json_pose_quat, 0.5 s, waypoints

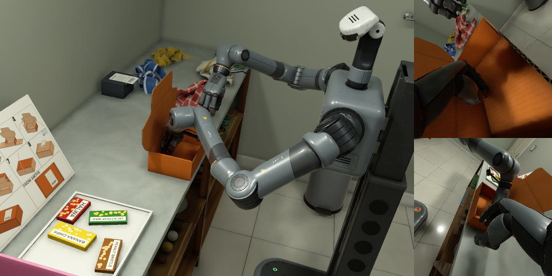R 519 -151 936, -1 -1 -100, 20 98 -1, 34, tips 17 22 123, 26 72 125, 6 72 124, -15 72 121. L 623 36 829, 30 9 -95, -17 99 4, 0, tips 16 -40 122, 24 -51 125, 6 -51 124, -13 -51 121. Base. Camera 176 1368 1723, 20 -84 -51, -95 -29 11
{"right": {"position": [0.519, -0.151, 0.936], "rotation": [0.003, -0.102, -0.995, 0.005], "gripper": 0.034, "thumb": [0.017, 0.022, 0.123], "index": [0.026, 0.072, 0.125], "middle": [0.006, 0.072, 0.124], "ring": [-0.015, 0.072, 0.121]}, "left": {"position": [0.623, 0.036, 0.829], "rotation": [0.157, -0.080, 0.984, 0.033], "gripper": 0.000, "thumb": [0.016, -0.040, 0.122], "index": [0.024, -0.051, 0.125], "middle": [0.006, -0.051, 0.124], "ring": [-0.013, -0.051, 0.121]}, "base": [0.000, 0.000, 0.000]}

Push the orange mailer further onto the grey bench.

{"right": {"thumb": [0.017, 0.021, 0.124]}, "left": {"position": [0.623, 0.036, 0.828], "gripper": 0.001, "thumb": [0.017, -0.042, 0.122], "index": [0.024, -0.050, 0.125], "middle": [0.006, -0.050, 0.124]}, "base": [0.021, 0.000, 0.000]}
